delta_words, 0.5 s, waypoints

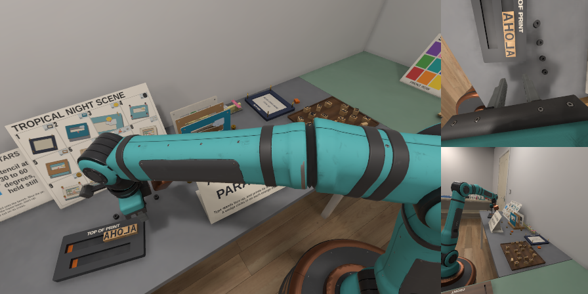R -247 533 269, -3 100 -1, -43 -1 90, 33. Base. Camera 632, -4 73 68, 100 6 0

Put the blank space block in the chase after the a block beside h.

R right 133 up 65 away 20 tipnear 2 cw 1 tipleft 2 B500500500
